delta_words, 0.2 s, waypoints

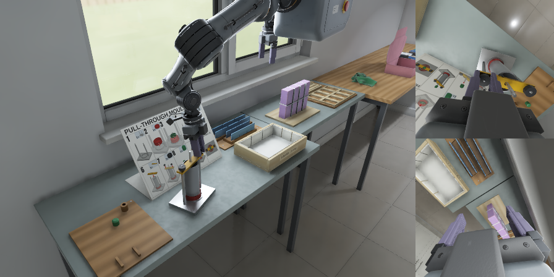R 290 424 1515, 0 100 0, -36 0 93, 94. L -43 615 954, 14 99 -7, -41 0 -91, 24. Base. Camera 799, -1 51 86, 100 2 0

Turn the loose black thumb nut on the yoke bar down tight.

R left 1 L left 1 near 2 cw 28 close 9 B500500500
